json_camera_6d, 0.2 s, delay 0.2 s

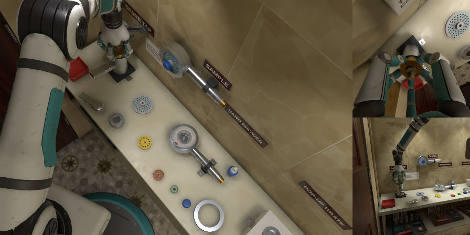R -220 -253 1110, -9 39 92, -78 54 -31, 44, tips 0 -31 146, 30 -10 147, 17 24 147, -17 23 146, -28 -10 146. Camera 1073, 10 -39 -92
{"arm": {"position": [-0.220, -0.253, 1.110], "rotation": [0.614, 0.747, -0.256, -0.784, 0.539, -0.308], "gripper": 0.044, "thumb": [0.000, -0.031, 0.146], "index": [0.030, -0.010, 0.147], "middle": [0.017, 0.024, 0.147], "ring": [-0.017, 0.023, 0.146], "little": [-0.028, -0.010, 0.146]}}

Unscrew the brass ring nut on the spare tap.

{"arm": {"position": [-0.219, -0.251, 1.108], "rotation": [0.609, 0.750, -0.258, -0.787, 0.534, -0.307], "gripper": 0.045, "thumb": [0.000, -0.032, 0.146], "index": [0.031, -0.010, 0.147], "middle": [0.018, 0.024, 0.147], "ring": [-0.018, 0.024, 0.146], "little": [-0.030, -0.010, 0.147]}}
